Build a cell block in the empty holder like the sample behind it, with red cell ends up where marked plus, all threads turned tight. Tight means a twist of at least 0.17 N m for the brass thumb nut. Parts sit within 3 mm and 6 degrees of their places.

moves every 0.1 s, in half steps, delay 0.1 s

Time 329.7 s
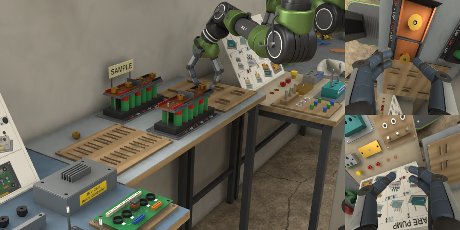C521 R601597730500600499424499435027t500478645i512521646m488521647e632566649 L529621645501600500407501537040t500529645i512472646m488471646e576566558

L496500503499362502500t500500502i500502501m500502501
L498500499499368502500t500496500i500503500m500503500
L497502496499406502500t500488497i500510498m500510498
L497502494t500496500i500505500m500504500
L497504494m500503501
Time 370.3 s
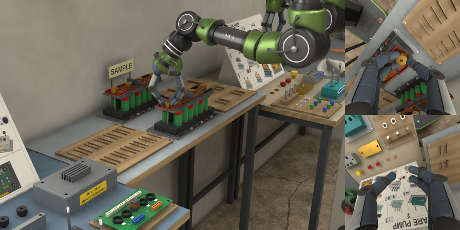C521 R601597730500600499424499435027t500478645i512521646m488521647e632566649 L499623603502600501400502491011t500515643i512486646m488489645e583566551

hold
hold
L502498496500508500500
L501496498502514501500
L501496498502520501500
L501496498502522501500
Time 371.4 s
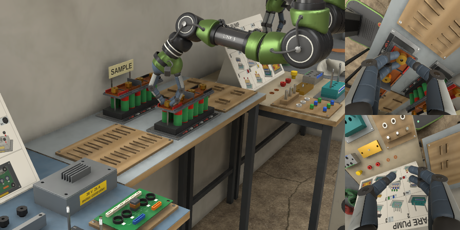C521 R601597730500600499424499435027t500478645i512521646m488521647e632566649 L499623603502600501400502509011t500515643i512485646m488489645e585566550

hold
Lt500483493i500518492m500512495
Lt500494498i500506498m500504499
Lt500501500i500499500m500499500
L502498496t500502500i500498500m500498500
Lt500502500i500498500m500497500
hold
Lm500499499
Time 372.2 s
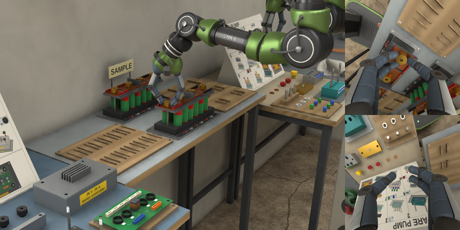C521 R601597730500600499424499435027t500478645i512521646m488521647e632566649 L499622603502600501400502510017t500518644i512483646m488486646e585566550

hold
L501498498t500502500i500498500m500499499
L501492498
L501484498t500504500i500494500m500495500
L502466496t500504501i500494500m500491501
L502452492500498500500t500504501i500495500m500491501
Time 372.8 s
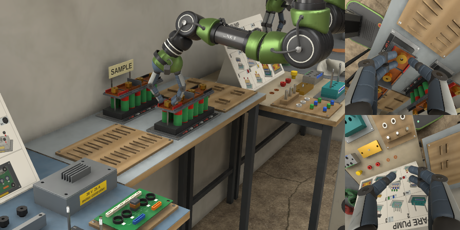C521 R601597730500600499424499435027t500478645i512521646m488521647e632566649 L499621603502600501400502510022t500521644i512480646m488483645e585566550

L500444478500492500500t500506501i500494500m500492501
L497448462500486500500
L495456445500478500500t500507500i500494500m500494500
L493466433500474500500m500496500
L492472426499472502500t500506500i500494500m500494500
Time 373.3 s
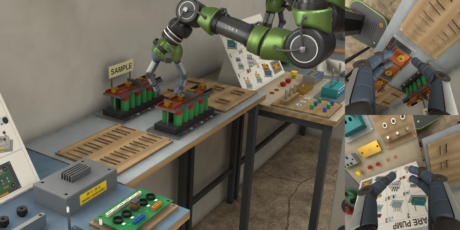C521 R601597730500600499424499435027t500478645i512521646m488521647e632566649 L498611597502600501400502501041t500529645i512471646m488472646e587565549

L493476424499470502500
L493476424497470501500t500506500i500494500m500494500
L494476422497468501500
L494474422497468501500t500506500i500494500m500494500
L494474422499468502500i500496500
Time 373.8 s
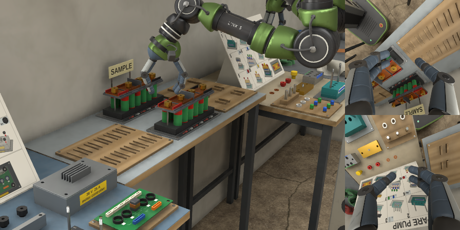C521 R601597730500600499424499435027t500478645i512521646m488521647e632566649 L496606581501600501402501479055t500536645i512465646m488465646e591565550

L493476424499468502500t500504500i500496500m500495500
L494478429499470502500
L496482444497476501500
L498486461497484501500
L499492477
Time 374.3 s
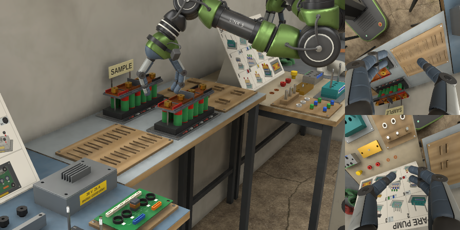C521 R601597730500600499424499435027t500478645i512521646m488521647e632566649 L495601567500600501409500459064t500541645i512460646m488460646e592565552

hold
hold
hold
hold
hold
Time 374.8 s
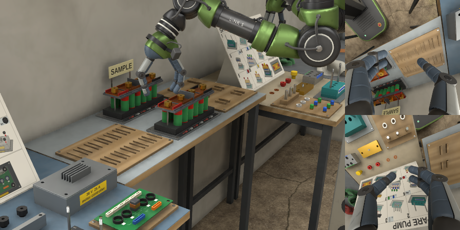C521 R601597730500600499424499435027t500478645i512521646m488521647e632566649 L495601565500600500410500457064t500541645i512460646m488460646e592565552

hold
hold
hold
L503500499
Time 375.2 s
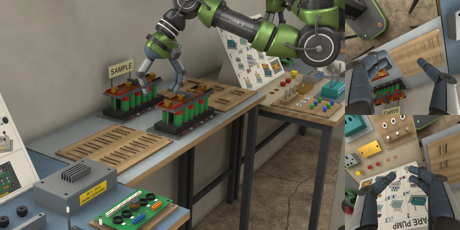C521 R601597730500600499424499435027t500478645i512521646m488521647e632566649 L495601565500600500410500457064t500541645i512460646m488460646e592565552

done
